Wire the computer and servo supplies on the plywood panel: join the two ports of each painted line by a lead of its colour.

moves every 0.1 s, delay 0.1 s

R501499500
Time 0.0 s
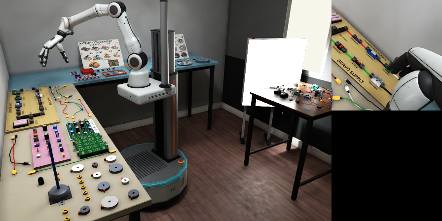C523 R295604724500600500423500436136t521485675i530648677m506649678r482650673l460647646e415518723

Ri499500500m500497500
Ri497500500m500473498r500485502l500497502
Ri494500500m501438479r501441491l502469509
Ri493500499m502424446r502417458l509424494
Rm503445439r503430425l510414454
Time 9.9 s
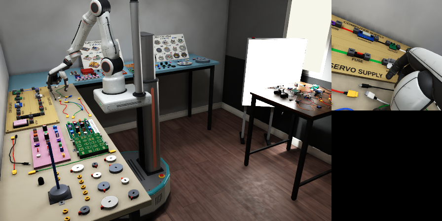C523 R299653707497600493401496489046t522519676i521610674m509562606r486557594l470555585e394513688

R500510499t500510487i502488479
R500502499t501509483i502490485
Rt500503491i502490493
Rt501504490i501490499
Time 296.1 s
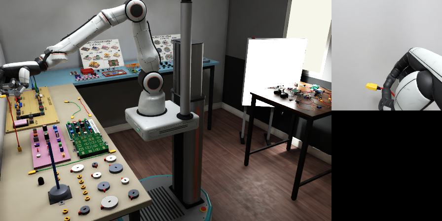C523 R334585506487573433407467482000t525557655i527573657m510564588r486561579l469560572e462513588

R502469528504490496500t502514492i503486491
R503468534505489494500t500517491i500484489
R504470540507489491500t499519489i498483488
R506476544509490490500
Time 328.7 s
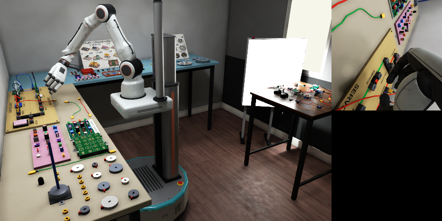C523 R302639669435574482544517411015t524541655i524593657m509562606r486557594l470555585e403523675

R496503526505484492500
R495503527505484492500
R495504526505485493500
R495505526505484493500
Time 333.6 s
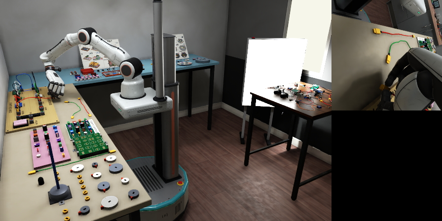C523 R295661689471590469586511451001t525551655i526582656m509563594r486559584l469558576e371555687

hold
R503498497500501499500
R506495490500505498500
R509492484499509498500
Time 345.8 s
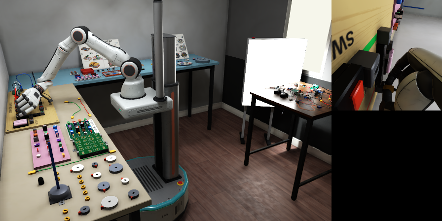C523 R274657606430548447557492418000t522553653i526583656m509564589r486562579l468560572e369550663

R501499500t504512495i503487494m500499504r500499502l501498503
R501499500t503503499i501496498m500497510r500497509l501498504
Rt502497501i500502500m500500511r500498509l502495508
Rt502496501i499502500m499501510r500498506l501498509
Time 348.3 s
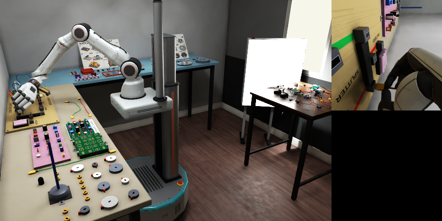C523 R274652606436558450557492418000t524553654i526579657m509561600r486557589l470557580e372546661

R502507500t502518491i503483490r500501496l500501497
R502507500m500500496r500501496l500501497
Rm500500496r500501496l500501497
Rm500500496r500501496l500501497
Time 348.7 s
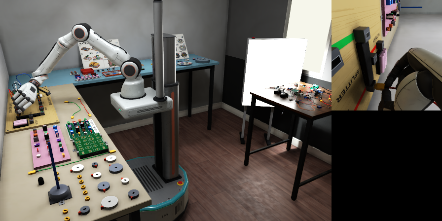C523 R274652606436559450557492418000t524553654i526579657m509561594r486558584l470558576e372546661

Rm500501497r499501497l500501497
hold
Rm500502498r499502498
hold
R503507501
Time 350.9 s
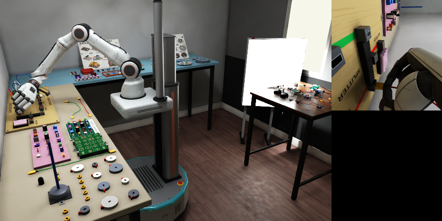C523 R273652606437559450557492418000t524557653i528576655m509563591r485560580l469559573e372546661

Rt500491502i497509502m499500511r500498508l501497510
Rt500490502i498510502m499500509r500499506
Rt500492502i498507501m500500503l500500505
Rt500497500i499502500m500500503r500500503l500500503
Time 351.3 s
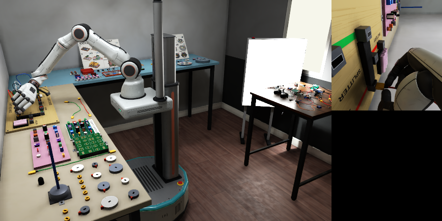C523 R273653606437559450557492418006t524547655i525586657m509562602r486558589l469556583e371547661

Rt501500500m500500503r500500503
R502498501t500499500i500501500r500500503l501500501
R509493505500501499500t500495500i499505500r500500503
R516487510500504497500r500499502
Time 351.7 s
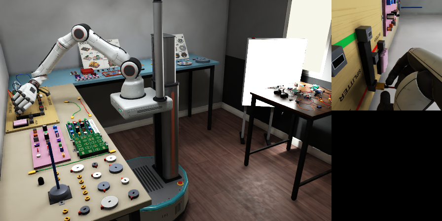C523 R274652606436559450557492418007t524546655i525588657m509562605r486558592l470556585e373545662

R522483512500508494500
R524483512499511491500
R523486511498513490500
R519490509498513490500
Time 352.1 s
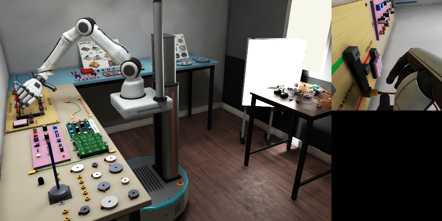C523 R284645613437566459541485410014t524542655i524592657m509562605r486557593l470556585e383534663

R518493507497514490500
R517494507497514490500
R518494507496514490500
R517493507496514490500
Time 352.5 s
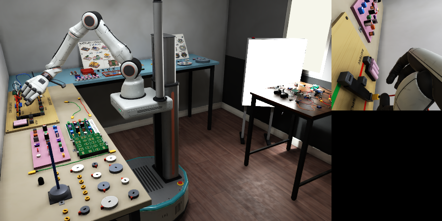C523 R291643616439573469521477405014t524542655i524592657m509562605r486557593l470556585e392527663

R518493508496514490500
R517492508497514491500
R517492508497515491500
R518492508496515491500
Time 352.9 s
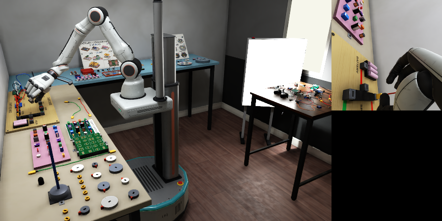C523 R299641621445581478493469405014t524542655i524592657m509562605r486557593l470556585e403521662

R520491509496515491500
R522490511497514492500
R525489513497511493500
R526490513498507495500
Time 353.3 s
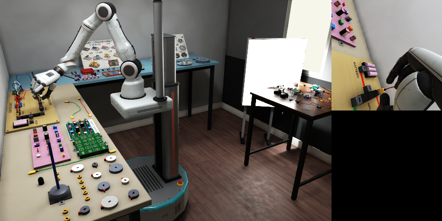C523 R307637625451586484471466410014t524542655i524592657m509562605r486557593l470556585e416516661

R517494508
R506498503500501499500
hold
hold
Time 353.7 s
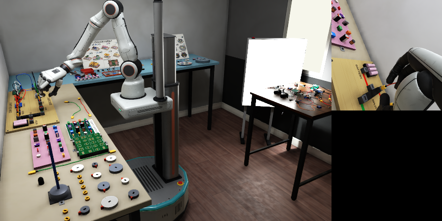C523 R313635628453587485466466413014t524542655i524592657m509562605r486557593l470556585e421514661

hold
R501500500
B500504500
B500514500
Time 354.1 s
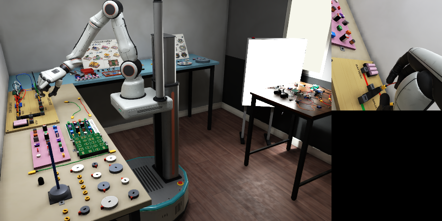C523 R313636628453587485466466412014t524542655i524592657m509562605r486557593l470556585e421514661

B500529500
B500542500
B500552500
B500556500
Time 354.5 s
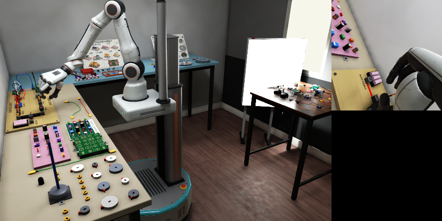C523 R323636610453587484466466412014t524542655i524592657m509562605r486557593l470556585e429514646

B500557499
B500553499
B500545500
B500535500
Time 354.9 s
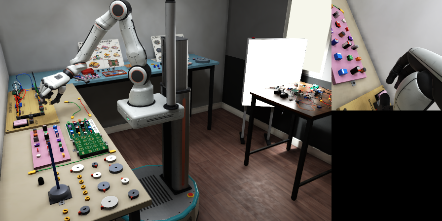C523 R333635590453587485466466412014t524542655i524592657m509562605r486557593l470556585e440514625

B500520500
hold
hold
hold
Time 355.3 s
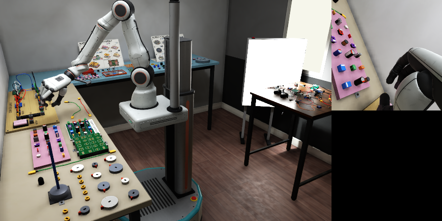C523 R334636588453587485465466412014t524542655i524592657m509562605r486557593l470556585e442514621

hold
hold
hold
hold
R505501508500501499500
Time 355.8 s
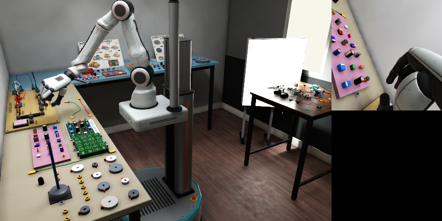C523 R334636588453587485466466412014t524542655i524592657m509562605r486557593l470556585e442514621

R509503517499503498500
R512505523498507495500
R513506525498511492500
R511505523497514490500
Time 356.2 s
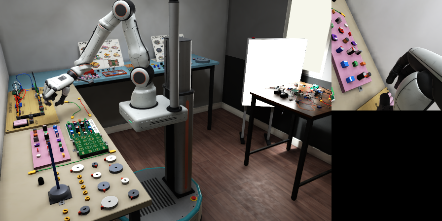C523 R338637596457589486457466416014t524542655i524592657m509562605r486557593l470556585e445514622

R510504520497515489500
R508504519497515489500
R508504518497515489500
R508504518497516489500
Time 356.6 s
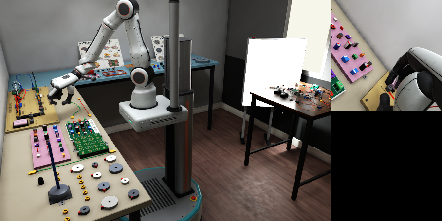C523 R343640605469595489435471430014t524542655i524592657m509562605r486557593l470556585e449513622

R508503518497516490500
R508504518497516490500
R508505518497515490500
R508507518497515491500
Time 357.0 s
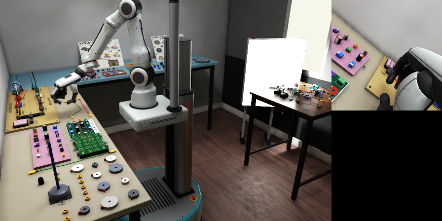C523 R347642614483598490415480452014t524542655i524592657m509562605r486557593l470556585e453512621

R509509519497515490500
R509514517497514490500
R507520515498513491500
R505523509499509493500
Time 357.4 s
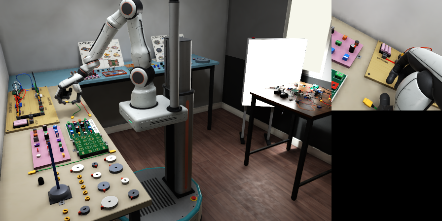C523 R351648621494599487405490471014t524542655i524592657m509562605r486557593l470556585e451513622

R502520502500504495500
R501512499
R500504499501500499500
hold
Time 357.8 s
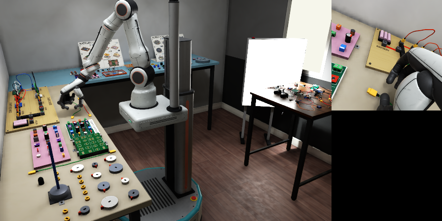C523 R352655623499599486403496477014t524542655i524592657m509562605r486557593l470556585e446514624

hold
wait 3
R500499499
hold
hold
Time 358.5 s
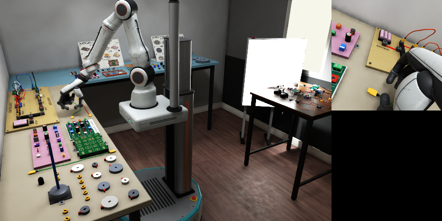C523 R352655623499599487403496477014t524542655i524592657m509562605r486557593l470556585e446514624

hold
R501508496
R501516492
R502521491
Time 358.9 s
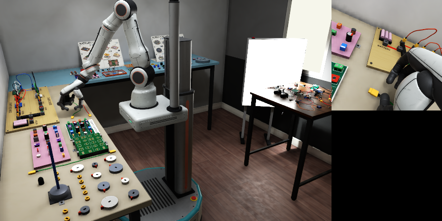C523 R352658621500599487403497477014t524542655i524592657m509562605r486557593l470556585e443514624

R501521494499500501500
R501519497
R501513500
R501506500
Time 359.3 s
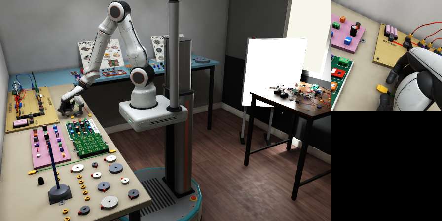C523 R352667619499599486403496476014t524542655i524592657m509562605r486557593l470556585e435517626

R500501500
hold
hold
Rt500508500i501495500
hold
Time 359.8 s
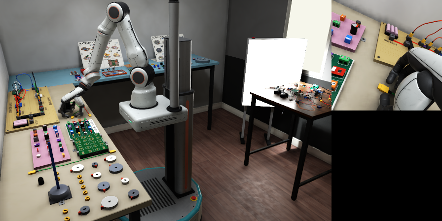C523 R352667619499599486403496477012t524543655i524591657m509562605r486557593l470556585e435517627

Ri501494500
Rt500502500i500494500
Ri500494500
Rt500501500i500494499
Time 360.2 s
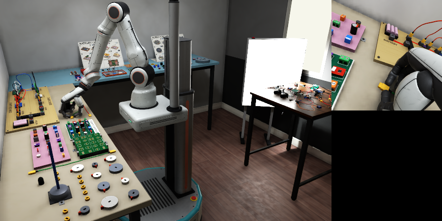C523 R352667619499599486403496477002t524549655i525583658m509562605r486557593l470556585e435517627

Rt500498500i500498499
Rt501501499i501497498m500500498r500500498l500500498
Rt501504497i501495497m500500495r500500496l501500496
Rt501506497i501495497r500500496
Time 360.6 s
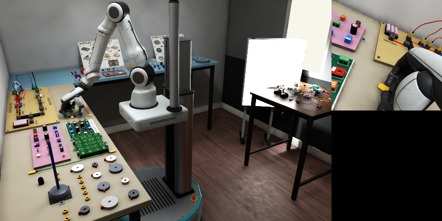C523 R352667619499599486403496477001t525549654i526581656m509562602r486557591l470556582e435517627

R501498500t501507498i501494498m500500495r500500496l501501496
R501495500t500506498m500500496r500500496l501501496
R501491500t500506498m500500496r500501496
R500487500t500507497i501494497m500500496r500501496l500501497
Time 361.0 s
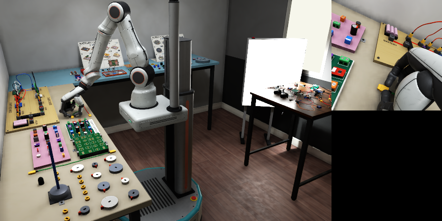C523 R352665619499599486403496477000t525550654i526581657m509562597r486557586l470557578e437516626

R500488500m500500496r500501496l500501497
R500494500m500500496r500501496l500501497
Rm500500496l500501497
Rm500501497r499502498
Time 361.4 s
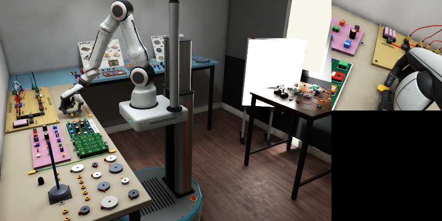C523 R352662619499599486403496477000t524550654i526581657m509562591r486558581l469558574e440515625

hold
R500494500500498501500m500502498r499502498l500501499
R500485500501494503500
R497481500502489504500
